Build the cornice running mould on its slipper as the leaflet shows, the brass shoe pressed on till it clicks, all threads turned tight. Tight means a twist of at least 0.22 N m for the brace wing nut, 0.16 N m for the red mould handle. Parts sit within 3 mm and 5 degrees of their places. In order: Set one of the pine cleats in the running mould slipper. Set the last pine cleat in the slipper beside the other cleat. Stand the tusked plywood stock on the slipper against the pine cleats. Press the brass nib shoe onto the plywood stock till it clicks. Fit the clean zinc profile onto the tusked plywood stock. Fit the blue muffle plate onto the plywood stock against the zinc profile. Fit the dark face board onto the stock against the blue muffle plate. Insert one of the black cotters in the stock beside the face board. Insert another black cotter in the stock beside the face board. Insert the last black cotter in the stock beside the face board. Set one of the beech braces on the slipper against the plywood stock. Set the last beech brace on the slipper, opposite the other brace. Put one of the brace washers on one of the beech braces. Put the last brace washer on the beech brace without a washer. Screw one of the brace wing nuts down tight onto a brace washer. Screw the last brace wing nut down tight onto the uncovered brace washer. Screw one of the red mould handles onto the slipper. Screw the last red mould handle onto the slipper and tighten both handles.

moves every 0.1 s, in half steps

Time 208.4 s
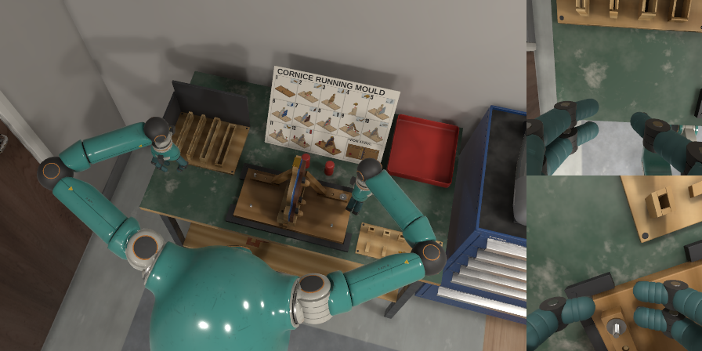C564 R567913423499600501442500419030t500476630i512523631m488523631e598851356 L413886445500600500596500474028t500523646i512478647m488478647e347826409

R584494446500556500500
R582496447500554500500
R584500446498554501500
R584504446498556501500
R584504446500556500500
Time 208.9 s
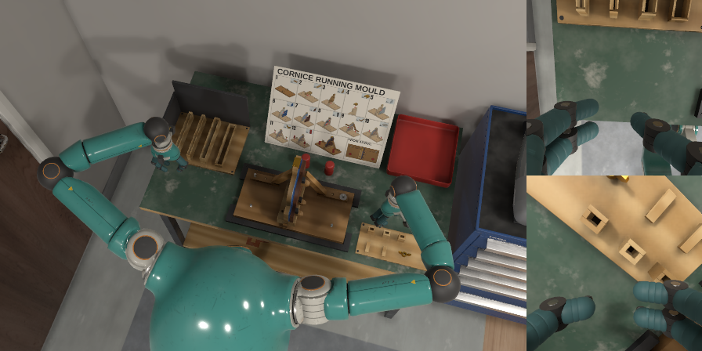C564 R589913408499600500409499459030t500476630i512523631m488523631e602842336 L413886445500600500596500474028t500523646i512478647m488478647e347826409

R582504447500554500500
R584504446500556500500
R582506447500554500500
R582506447500552500500
R574514452500548500500
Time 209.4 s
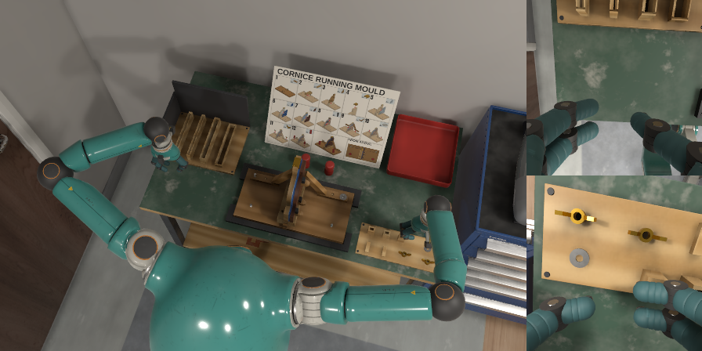C564 R612914394499600501400499508030t500476630i512523631m488523631e600833323 L413886445500600500596500474028t500523646i512478647m488478647e347826409

R562526461500540500500
R539536474499528498500
R520536486499514498500
R507524495500506500500
R504508499
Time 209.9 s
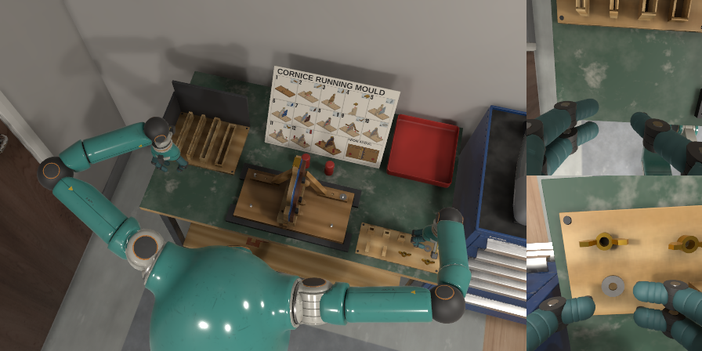C564 R619922389499600501404499527030t500476630i512523631m488523631e600833322 L413886445500600500596501474028t500523646i512478647m488478647e347826409

hold
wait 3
R498500501
R499500503
hold
hold
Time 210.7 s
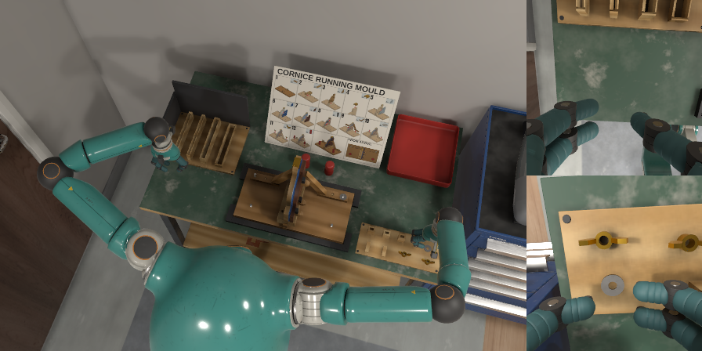C564 R619922389499600501404499527030t500476630i512523631m488523631e600834322 L413886445500600500596501474028t500523646i512478647m488478647e347826409

hold
R499514498t500501499i500499499m500499500
R501528497498500501500t500505497i500495498m500496498
R502532499t500502499i500498499m500499499
R502526499t500505498i500495498m500496498
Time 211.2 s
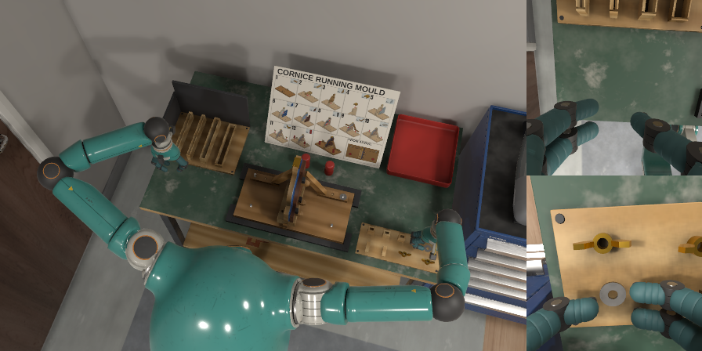C564 R619927389499600500404499527024t500479628i512520630m488521629e601836323 L413886445500600500596501474028t500523646i512478647m488478647e347826409

R500520500t500500501i500499501m500499501
R500514500t500501500i500498500m500498500
R500508500t500499502i500501502m500500502
Ri500501501m500500501
hold
Rt500499501
Rt500503501i500497501m500497501
Rt500504501i500496501m500496501
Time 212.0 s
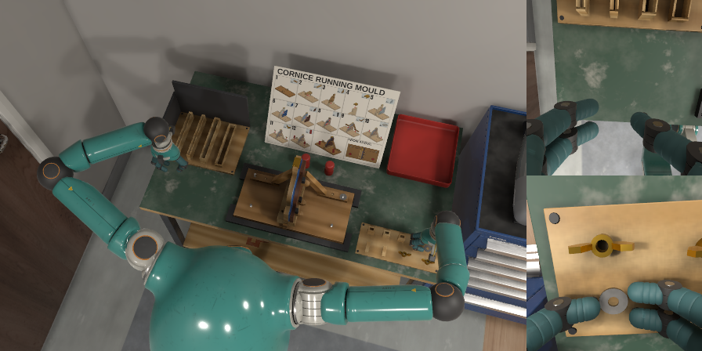C564 R619929389499600500404499527021t500480629i512518630m488519630e601837324 L413886445500600500596500474028t500523646i512478647m488478647e347826409

Rt500504500i500495500m500495500
Rt500504500i500495500m500495500
Rt500499500i500499500m500495500
Rm500499500
Rt500502498i500498498m500498498
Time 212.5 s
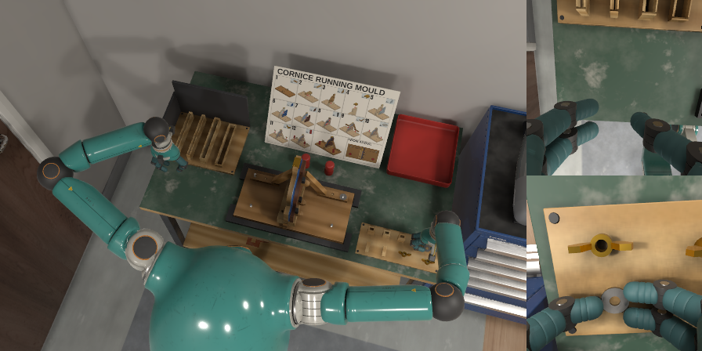C564 R619929389499600500404499527015t500482630i512515631m488514631e601837324 L413886445500600500596500474028t500523646i512478647m488478647e347826409

hold
Rt500504498i500497499m500498499
Rt500503499
hold
hold
R500496500
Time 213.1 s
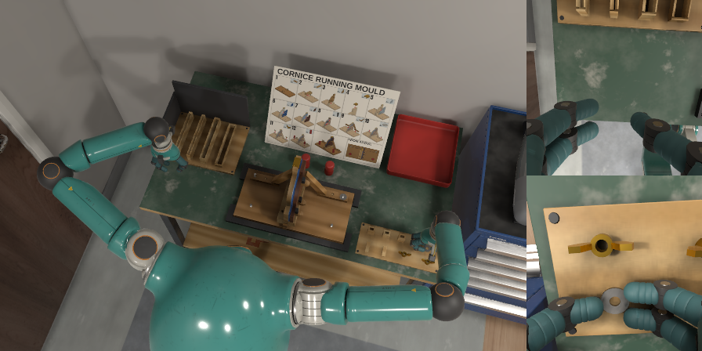C564 R619929389499600500404499527015t500483629i512515630m488515630e601837324 L413886445500600500596500474028t500523646i512478647m488478647e347826409

R500490500
R500482500
R500478500
R500478500
R500480500
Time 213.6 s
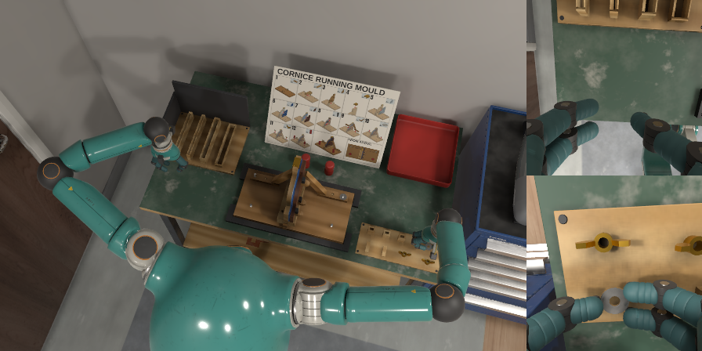C564 R619925389499600500404499527015t500483629i512515631m488514630e601835323 L413886445500600500596501474028t500523646i512478647m488478647e347826409

R500486500
R500494500
hold
hold
R489480504500496500500
R471458513500492500500
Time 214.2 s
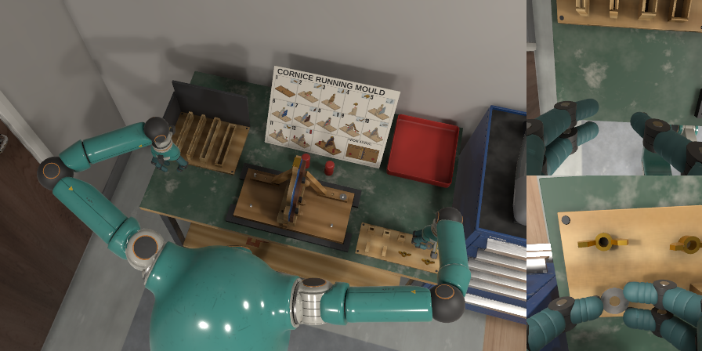C564 R619922389499600500403499525015t500483629i512515631m488514630e600834322 L413886445500600500596501474028t500523646i512478647m488478647e347826409

R443450524499488498500
R423452534499484498500
R413452540498482501500
R411454541498482501500
R409456541501480502500e504512533
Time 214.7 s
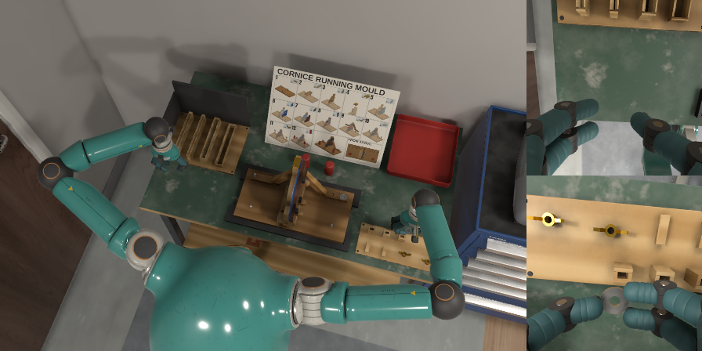C564 R599908398500600499401500511015t500483629i512515631m488514630e600834325 L413886445500600500596501474028t500523646i512478647m488478647e347826409

R410456539501480502500e504510537
R410454539498482501500
R411454541498482501500
R411456541500480500500
R409454541500480500500
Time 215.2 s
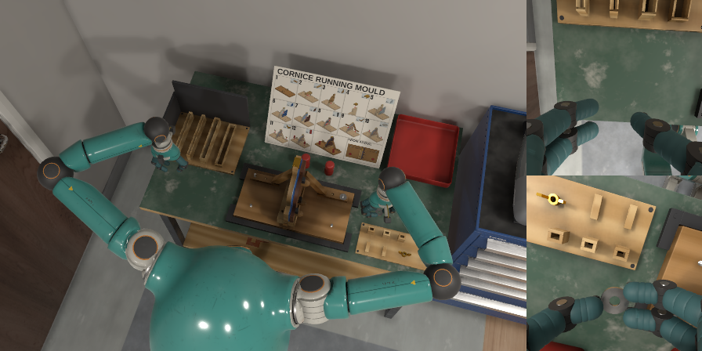C564 R574896409500600499400500492015t500483629i512515631m488514630e601838339 L413886445499600500596501474028t500523646i512478647m488478647e347826409

R409454541499482503500
R409456541499482503500
R410456539500482500500
R410454539500480500500e464496591
R410454539498480501500e456480587
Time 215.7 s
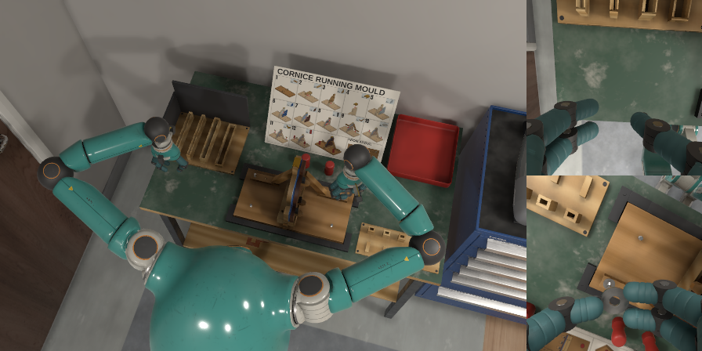C564 R550883420500600499403500475015t500483629i512515631m488514630e595842363 L413886445499600500596501474028t500523646i512478647m488478647e347826409

R409456541498480501500e452468581
R409456541501482502500e445458575
R408456540501482502500e440446566
R408454540500480500500e433448564
R412456538500480500500e429452560
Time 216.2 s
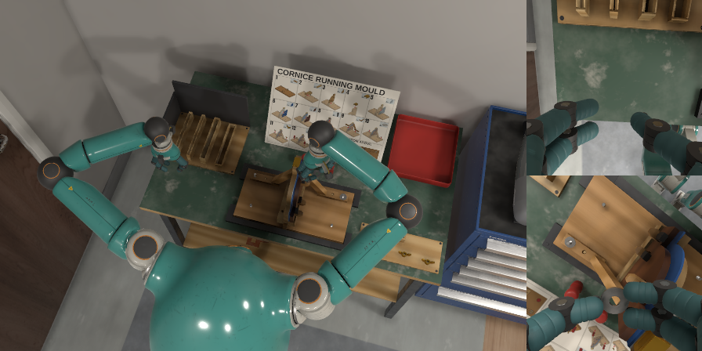C564 R525871431501600498409500458015t500483629i512515631m488514630e580830383 L413886445500600501596501474028t500523646i512478647m488478647e347826409

R417472536501482502500e435462549
R429484532501486502500e444476539
R447490523500488500500
R467496515500492500500
R484498508
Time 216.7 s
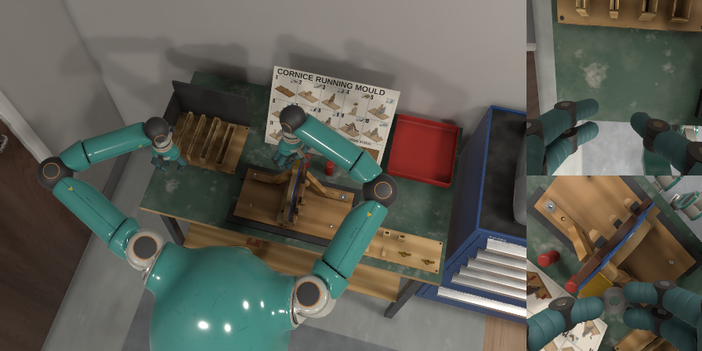C564 R508866438501600497415499447015t500483629i512515631m488514630e565824394 L413886445500600500596501474028t500523646i512478647m488478647e347826409

hold
hold
R500500500
R498502501
R489506504500498500500
R478510510500494500500
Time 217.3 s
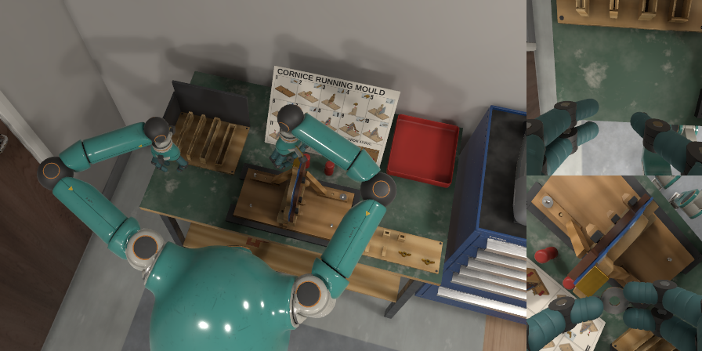C564 R506866439500600498416499446015t500483629i512515631m488514630e564824395 L413886445500600500596501474028t500523646i512478647m488478647e347826409

R460518518500492500500
R447530523500490500500
R445558523500488500500
R450582521502488499500
R452594521502490499500e465540526
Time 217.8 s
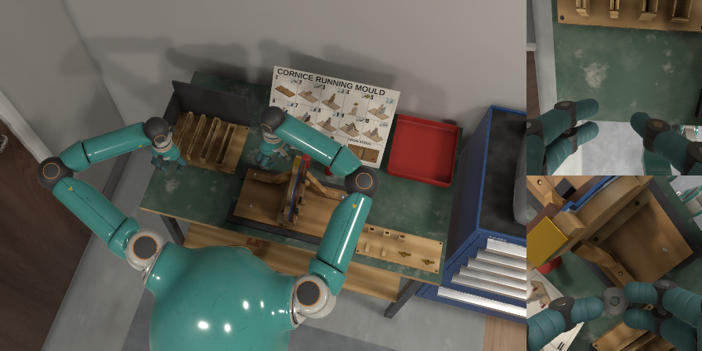C564 R494879444501600498421499438015t500483629i512515631m488514630e554831402 L413886445500600500596501474028t500523646i512478647m488478647e347826409

R452596521500490500500
R450596521500490500500
R450596521500490500500
R454592520500490500500
R460586518501490502500
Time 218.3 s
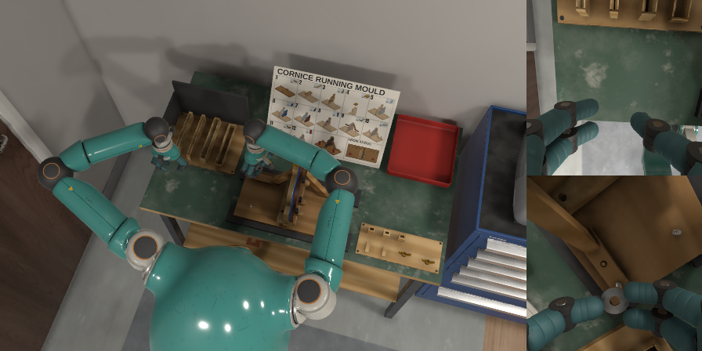C564 R481905450502600497428499431015t500483629i512515631m488514630e542844409 L413886445500600500596501474028t500523646i512478647m488478647e347826409

R474570510e473534508
R489552504502498499500
R496528501
hold
hold
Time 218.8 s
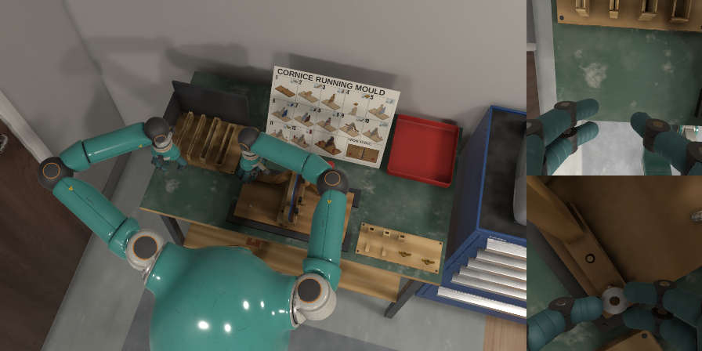C564 R477916451502600498430500429015t500483629i512515631m488514630e538850410 L413886445500600500596501474028t500523646i512478647m488478647e347826409

hold
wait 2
R503504503
R504506505
R502506506497500499500
R500504504
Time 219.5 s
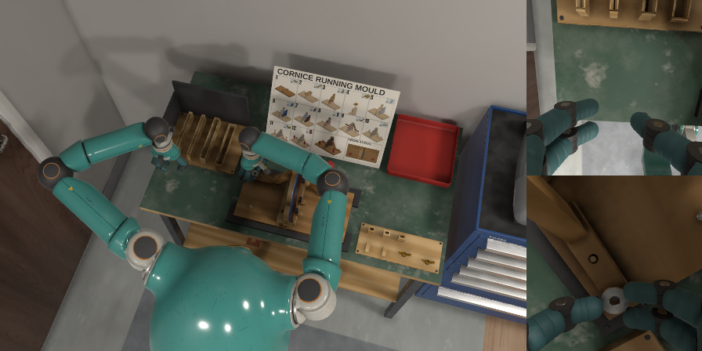C564 R478917452502600497429499429015t500483629i512515631m488514630e538851410 L413886445500600500596501474028t500523646i512478647m488478647e347826409

hold
hold
R502500499
hold
hold
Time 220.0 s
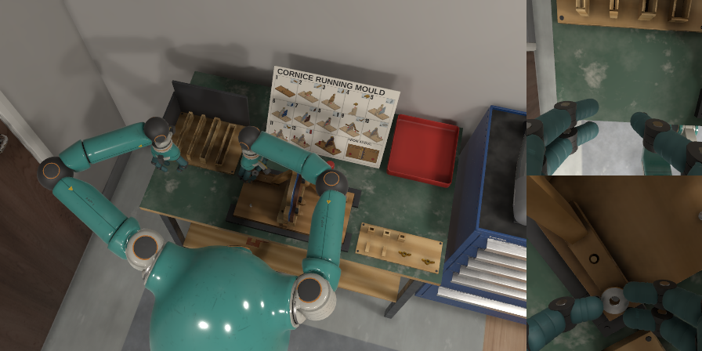C564 R478917452502600497429499429015t500483629i512515631m488514630e537851410 L413886445500600500596501474028t500523646i512478647m488478647e347826409

R500502500502502499500
hold
R499504498
R499506498
R500508500
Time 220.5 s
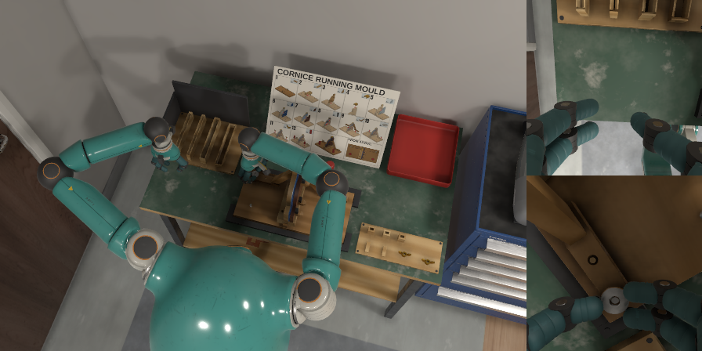C564 R478918452503600498429500430015t500483629i512515631m488514630e537851410 L413886445500600500596501474028t500523646i512478647m488478647e347826409

R500508500
R500508500
R500510500
R500510500
R500508500
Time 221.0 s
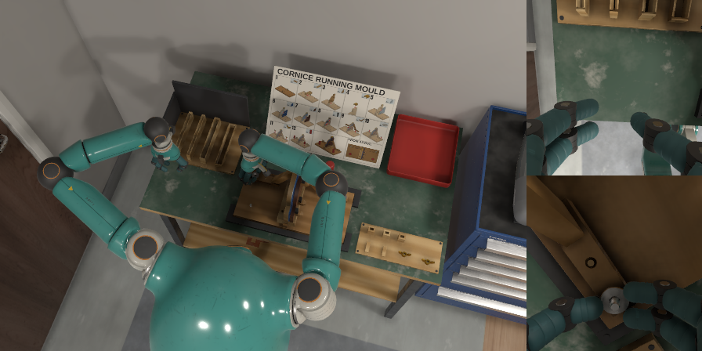C564 R478921452503600497429500430015t500483629i512515631m488514630e537853410 L413886445500600500596501474028t500523646i512478647m488478647e347826409

hold
hold
hold
Rt500502499i500498499m500499500
Rt500499500i500499500m500499500
Rt500498500i500502500m500502500
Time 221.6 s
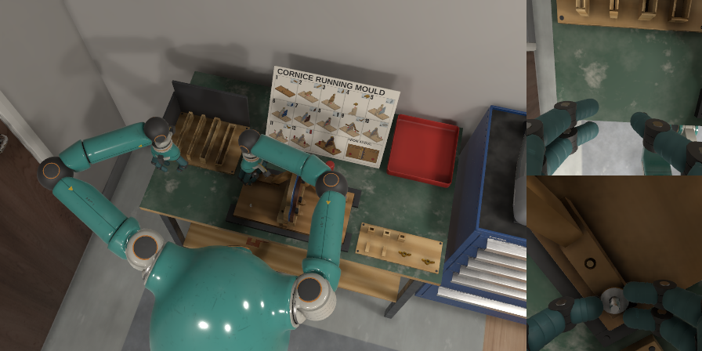C564 R478921452502600498429500430015t500482629i512515631m488514630e537853410 L413886445500600500596501474028t500523646i512478647m488478647e347826409

Rt500497500i500503500m500503500
Rt500494500i500507500m500508500
Ri500507500m500507500
Ri500505500
Rm500503500
